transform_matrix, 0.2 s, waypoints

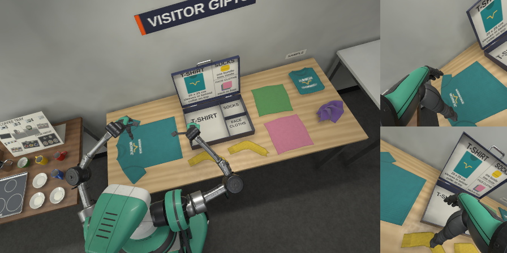R 476 -348 1066, -6 13 -99, 98 -16 -8, 96, tips 15 -12 123, 21 106 124, 4 106 125, -13 107 122, -28 104 102. L 538 -27 1213, 0 0 -100, -100 0 0, 96, tips 15 12 123, 21 -106 124, 4 -106 125, -13 -107 122, -28 -104 102. Base. Camera -131 -415 2270, 48 4 -87, -20 -97 -16
right matrix: 0.164 0.985 -0.055 0.476 0.979 -0.156 0.132 -0.348 0.121 -0.076 -0.990 1.066; gripper: 0.096; thumb: 0.015 -0.012 0.123; index: 0.021 0.106 0.124; middle: 0.004 0.106 0.125; ring: -0.013 0.107 0.122; little: -0.028 0.104 0.102
left matrix: 0.000 -1.000 -0.003 0.538 -1.000 0.000 0.002 -0.027 -0.002 0.003 -1.000 1.213; gripper: 0.096; thumb: 0.015 0.012 0.123; index: 0.021 -0.106 0.124; middle: 0.004 -0.106 0.125; ring: -0.013 -0.107 0.122; little: -0.028 -0.104 0.102
base: 0.000 0.000 0.000

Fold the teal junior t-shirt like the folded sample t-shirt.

right matrix: 0.129 0.990 -0.051 0.505 0.988 -0.124 0.095 -0.304 0.088 -0.063 -0.994 1.022
left matrix: 0.000 -1.000 0.000 0.538 -1.000 0.000 0.000 -0.026 0.000 0.000 -1.000 1.215
